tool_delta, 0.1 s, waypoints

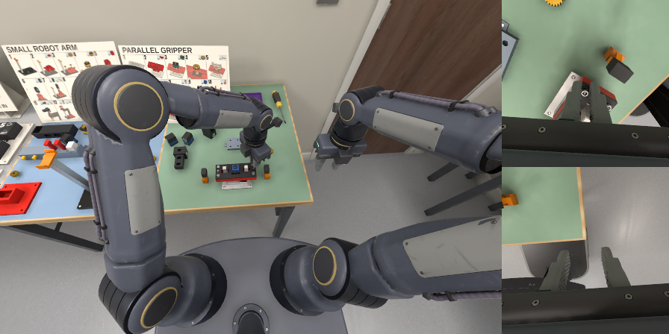R 221 499 313, 0 100 0, 100 0 8, 40. L 12 594 389, 0 100 0, 54 0 -84, 9. Base. Head -4 58. Camera 670, 0 85 53, 100 0 0

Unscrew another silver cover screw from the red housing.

R500500500500500499500 L499497501500500452498 B500500500 E498498
